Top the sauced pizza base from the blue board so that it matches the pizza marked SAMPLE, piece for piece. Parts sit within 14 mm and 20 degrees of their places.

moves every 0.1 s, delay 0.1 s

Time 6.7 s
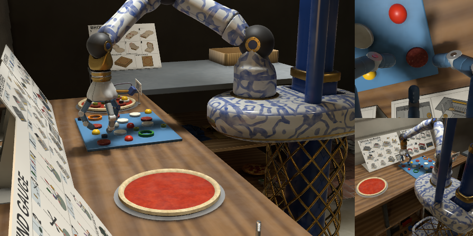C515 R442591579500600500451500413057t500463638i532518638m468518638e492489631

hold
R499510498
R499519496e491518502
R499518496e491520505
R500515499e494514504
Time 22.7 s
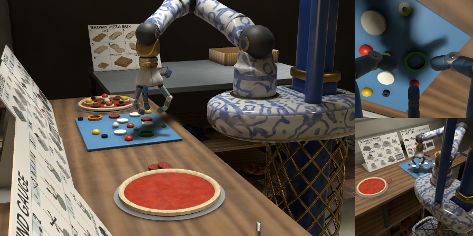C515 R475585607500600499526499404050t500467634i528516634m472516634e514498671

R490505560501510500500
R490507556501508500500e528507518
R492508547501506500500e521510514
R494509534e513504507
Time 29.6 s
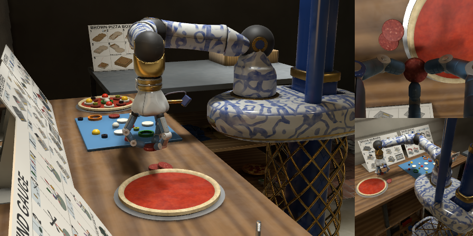C515 R481584518500600500466500406031t500478632i521513632m480513632e479521599

R490498533500502500500t500498500i501501500m498500500e502474530
R487499543500503499500t500497500i502502500m497501500e506464538
R484499552500505499500t500494500i505502500m495502500e511461544
R482499558501507499500t500492501i507503501m493503502
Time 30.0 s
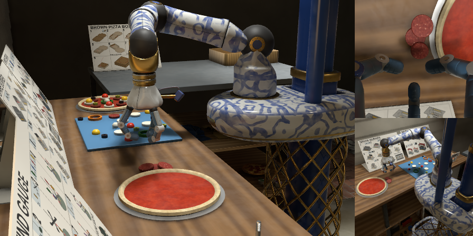C515 R476584534500600499462499407035t500475632i522514632m477513632e480510611

R481499561501508499500m495503501
R481499561500509499500t500496501m497502501
R481499560500509500500t500498501
R481500561501509500500e520499547
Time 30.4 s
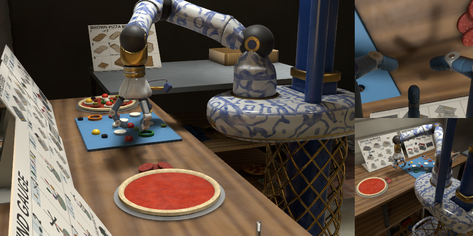C515 R468584560500600499451499413049t500468633i528516633m472516633e486502634

R481500560501510499500e521502544
R481500560501510500500e523501540
R481500560501510500500e524500536
R481500560501510500500e524501532
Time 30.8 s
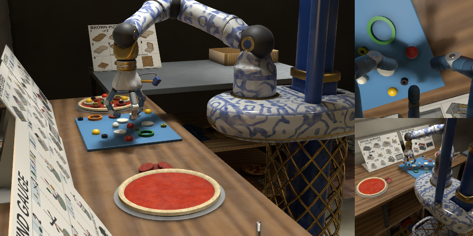C515 R460584588500600499438499421049t500467634i528516633m472516633e497502655

R481500559501509500500e524496526
R481501559501509500500e523489518
R481502560501509500500
R481503560501508500500
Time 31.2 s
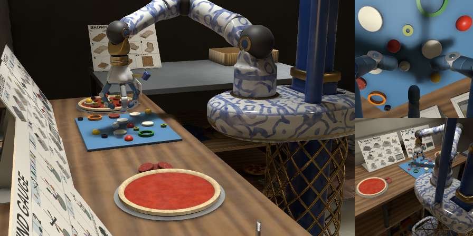C515 R451584615500600500428500431049t500467634i528516633m472516633e507500667

R481505559500507500500
R482506558501507501500
R484507551501505501500
R487508542501503500500e502503503
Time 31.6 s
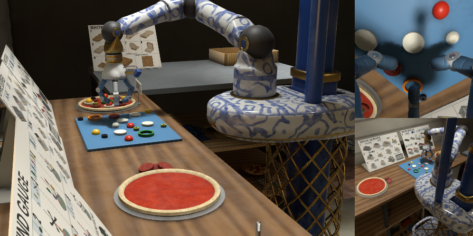C515 R443587643500600499420500440049t500467634i528516633m472516633e515504675

R490509530e499500499
R494509517
R497506507
R499502502
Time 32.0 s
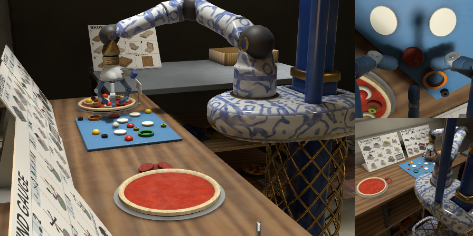C515 R440590652501600500419500441049t500467634i528516633m472516633e514505675

hold
hold
R499510499
R498520499e495505498
R499522500e494501496
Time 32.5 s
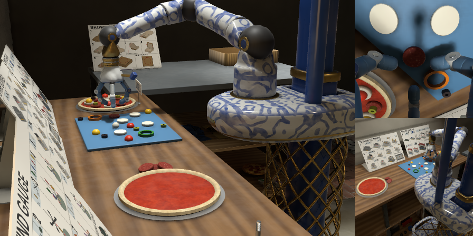C515 R440594652501600500420500441049t500467634i528516633m472516633e513507675

R500519501e496501497
R500513500
R500508500
R500504500
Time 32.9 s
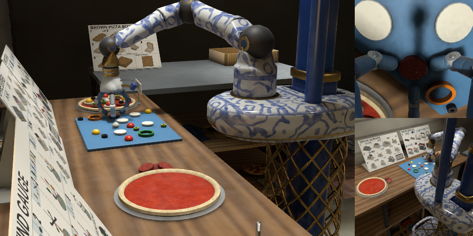C515 R439601652501600500420500441049t500467634i528516633m472516633e511508674

hold
hold
Rt500503498i497499499m502498499
Rt500509498i493496499m507496499
Rt500512499i490494499m510494499
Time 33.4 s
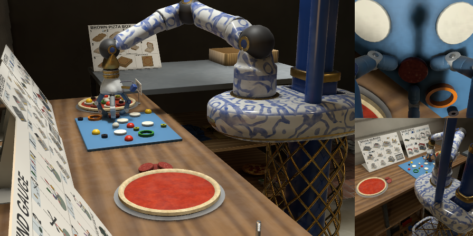C515 R439602652500600500420500441049t500468634i528516633m472516633e511508674

Rt500509500i490494500m511494500
Rt500501500i500499500m502499500
Rt500503498i497498498m502499498
Rt500505497i495497496m504498496
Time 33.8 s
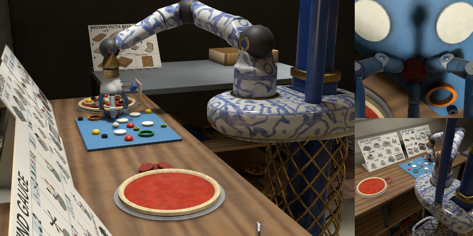C515 R439602652500600500420500441035t500475634i522513634m478513634e511508674

R501497500t500505497
R500491500
R500482500t500505497i494496496m506497497
R500477500m506496496
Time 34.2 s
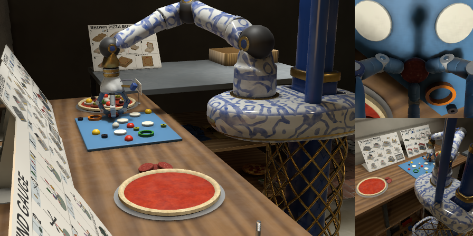C515 R439600652500600500420500441034t500476633i522513633m478513633e512507674

R500485500t500506497i493496496m507496496
R500495500
hold
hold
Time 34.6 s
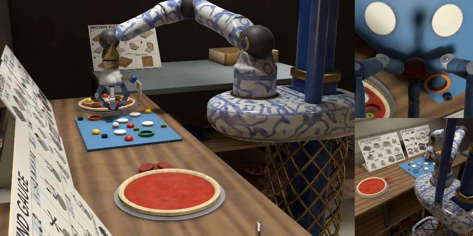C515 R439594653500600500420500441033t500477632i522513632m478513632e513504673

R502493493
R504487484
R507485471500498500500
R510486460500495500500
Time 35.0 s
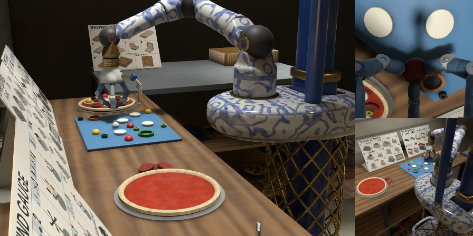C515 R440591649500600500420500441033t500477632i522513632m478513632e513502673

R513489449500493500500
R515491443499491500500
R515492441499489500500
R515494440500488499500
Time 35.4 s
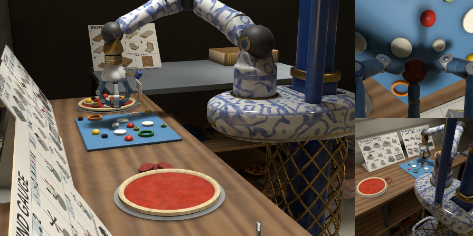C515 R446586628499600500426500433033t500478632i522513632m478513632e511495667

R515496439500488499500
R516498439499487499500
R516499440499486500500
R515499440499485500500
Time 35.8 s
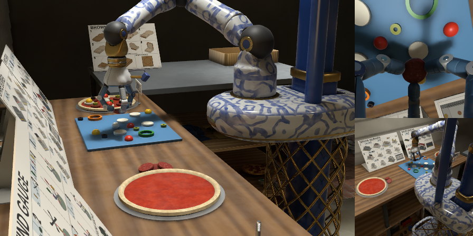C515 R452584601500600501440501420032t500478632i522513632m478513632e503492656

R515499440499485500500t500504498i492497496m507496496e478506468
R515500440499486500500
R516500440499486500500
R516500440500485500500
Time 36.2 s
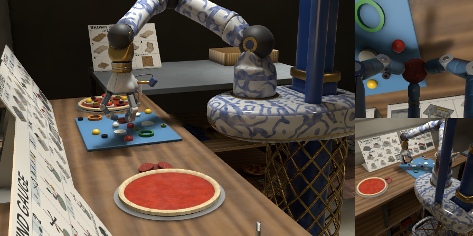C515 R460584570500600500462500407032t500478632i521513632m478513632e491494637

R515500440500486500500
R515501440499487500500
R516503440499487500500
R515504442499488500500
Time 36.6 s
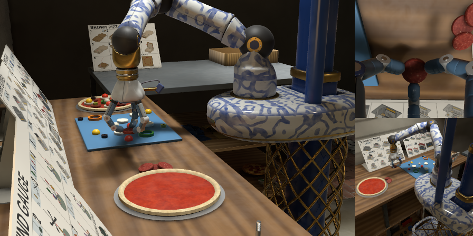C515 R466584546500600501480501402032t500478632i521513632m478513632e486497621

R511504456499492500500
R507503472499495500500
R505502480499496501500
R505502480499496501500e497512486
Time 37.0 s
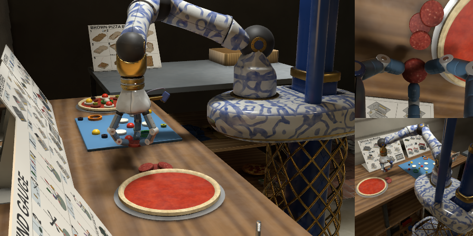C515 R471586527501600501494501400032t500477632i521513632m478513632e483501603

R507503478500495500500e489541489
R506503482500497500500e485567494
R501502491e491549499
R499500499499501501500
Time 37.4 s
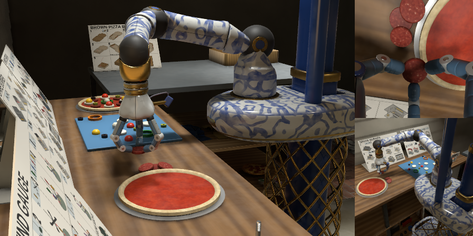C515 R474587518501600500500500400032t500477632i521513632m478513632e480518598

hold
hold
hold
R499497510t500503498i496498498m505498498e500491508
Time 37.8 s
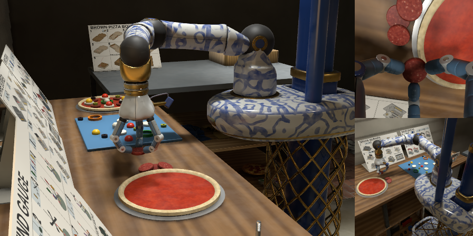C515 R473587517500600500499500400032t500477632i521513632m478513632e479522598

R497495521501501500500t500501500i499500500m501500500e501480518
R496494533t500499500i501500500m499500500e503470529
R496495543500501499500t500498500i502501500m498501500e507461538
R494496554500501499500t500497500m497501500e511461545
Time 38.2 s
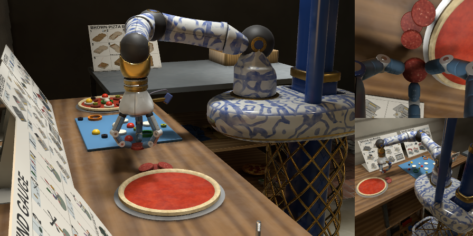C515 R472586526499600500498500400033t500477632i521513632m478513632e479514606

R493497561500502499500t500493500i506503500m494503501e513472552
R493497563500502499500t500492501i506503501e514485555
R493498563501502499500m496502501e516492555
R494499563501503499500e520494553
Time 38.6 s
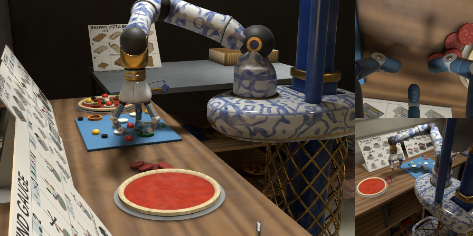C515 R470584551499600499496499400044t500471633i526516633m473515633e485501629

R494499562501503499500e523496551
R493499562501503499500t500499501e526498549
R493500563500503500500e529500545
R493500562500503500500e532500543
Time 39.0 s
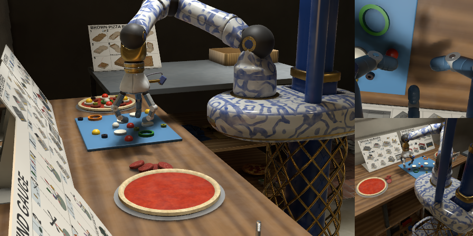C515 R467584579500600500492500400049t500468633i528517633m472516634e496499652

R493499561e532500536
R493500562501502499500e533501533
R493501562501503500500e533503530
R493502561501503500500e532503526
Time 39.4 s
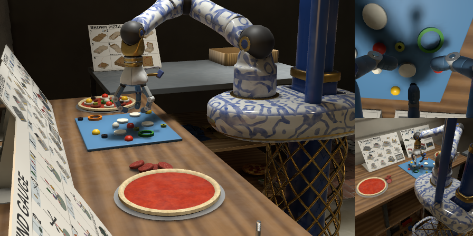C515 R464584607500600499488499401049t500467634i528517633m472516634e511500670

R493503561501502500500e530505523
R493505561501502500500e527497515
R494506560501502500500e524494510
R494506553501502500500
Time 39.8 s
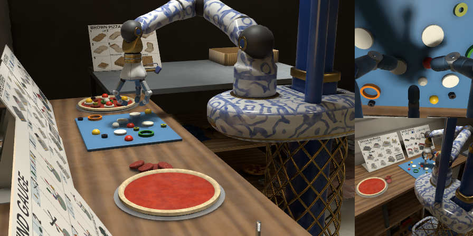C515 R461586634500600499484499401049t500467634i528517633m472516634e525501680

R495508544
R497510530
R498509518
R499505509
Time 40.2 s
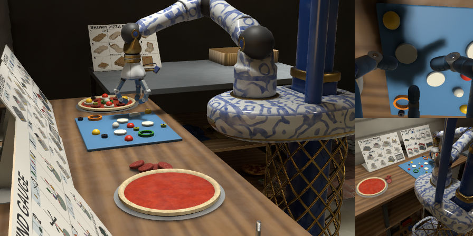C515 R459589654501600499483500401049t500467634i528517633m472516634e531503684

hold
hold
hold
hold
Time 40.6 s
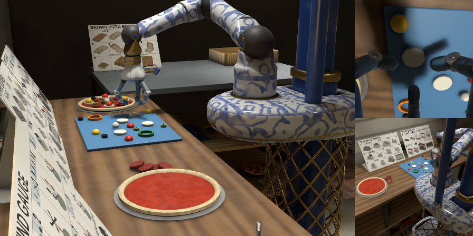C515 R459591656500600500483500401049t500467634i528517633m472516634e531504684

R500510500e497500499
R500520500e494498497
R500521500e494501498
R500518500
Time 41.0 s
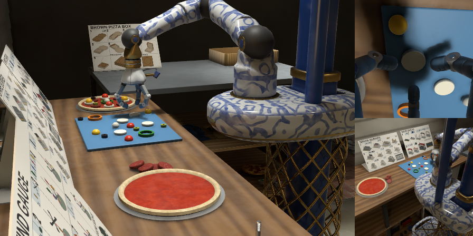C515 R459595656500600500483500402049t500467634i528517633m472516634e530504683

R500514500
R500509500
hold
R500501500
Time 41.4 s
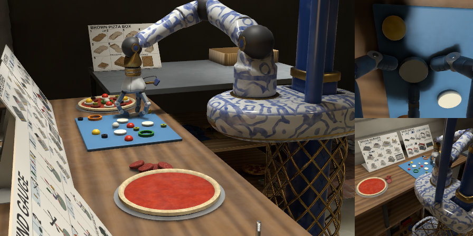C515 R459601657500600500483500402049t500467634i528517633m472516634e528506683

Rt500503498i498498499m502499499
Rt500509498i493495499m507496499
Rt500512499i490494499m510494499
Rt500509500i490494500m511494500
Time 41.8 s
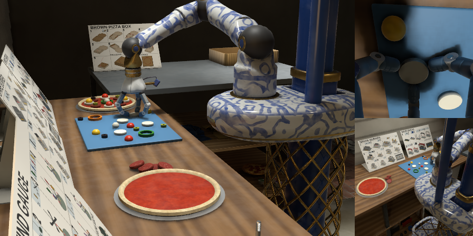C515 R459602657500600500483500402040t500473633i524514633m475514633e528506684

Rt500503500i499499500m502499500
Rt500503498i498499498m503498498
Rt500505497i496497496m505497496
R501497499m505497496
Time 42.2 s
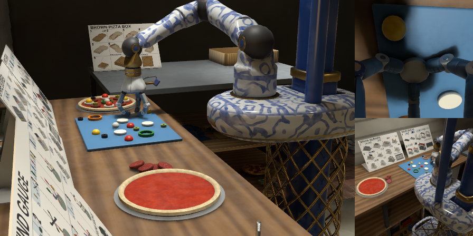C515 R459602657500600500483500402034t500476633i522513633m478513634e528506683

R500491499
R500483500i495497497
R500477500
R500484500t500505497i493497497m506496497
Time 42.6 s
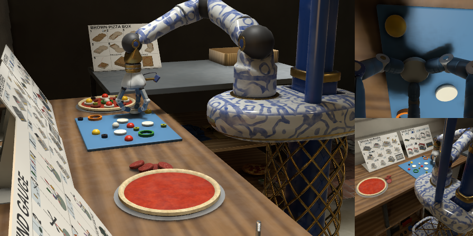C515 R459596656500600500483500401033t500476633i522512632m478513633e529504683

R500495500
Rt500506496i493496496m507496496
hold
R500499499
